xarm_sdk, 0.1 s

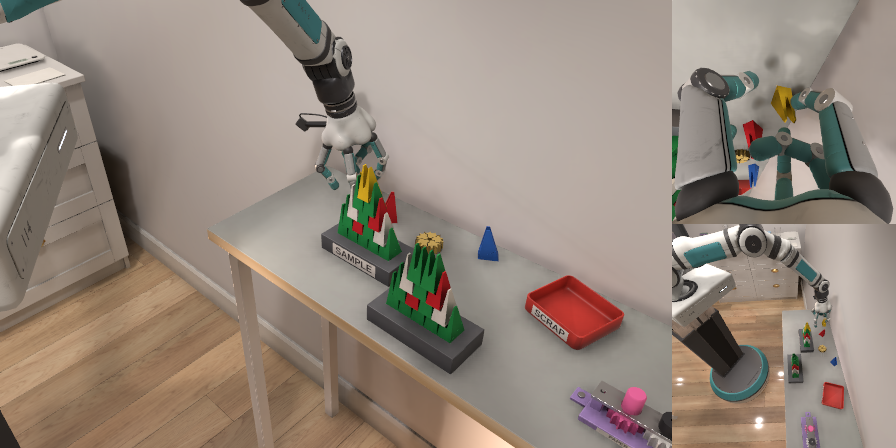R 600 478 58, 26 3 -96, 96 -3 26, 54, tips 0 -57 146, 25 -8 147, -12 -17 93, -15 21 146, -74 -24 150. Base. Camera 352 -503 652, 16 80 -58, 98 -20 -2
arm.set_servo_cartesian([599.7, 478.2, 58.0, 164.7, -2.1, 89.0])
arm.set_gripper_position(288)
arm.move_thumb(0.0, -57.4, 146.4)
arm.move_index(25.5, -8.2, 146.8)
arm.move_middle(-12.0, -16.7, 93.3)
arm.move_ring(-15.2, 21.4, 146.3)
arm.move_little(-74.3, -24.1, 149.5)
base.move(0.0, 0.0, 0.0)

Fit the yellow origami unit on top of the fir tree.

arm.set_servo_cartesian([599.3, 478.3, 47.9, 164.6, -2.2, 89.0])
arm.set_gripper_position(287)
arm.move_thumb(0.0, -57.0, 146.6)
arm.move_index(25.8, -8.4, 146.8)
arm.move_middle(-12.0, -17.1, 93.7)
arm.move_ring(-15.3, 21.5, 146.2)
arm.move_little(-73.1, -23.4, 149.5)
base.move(-0.2, 0.2, 0.0)
